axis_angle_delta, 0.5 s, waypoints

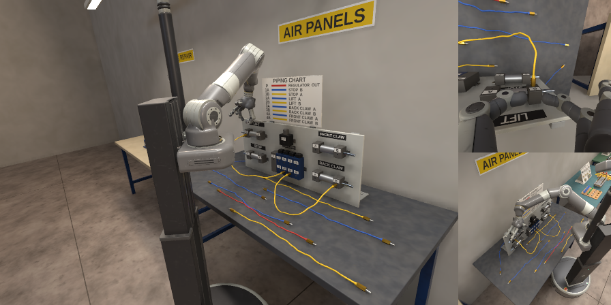R 229 696 373, -19 19 -96, -60 76 26, 25, tips 0 -25 158, 30 120 161, 0 23 160, -30 123 158. Base. Camera 197 -926 701, -5 95 -31, 99 2 -10

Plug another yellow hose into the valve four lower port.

position: 0.6 -7.3 10.7; rotation: -0.44 0.09 -0.89 3.2; gripper: 2.4; thumb: 0.0 0.1 0.0; index: 0.0 0.4 -0.4; middle: 0.0 0.0 0.0; ring: 0.0 0.2 -0.2
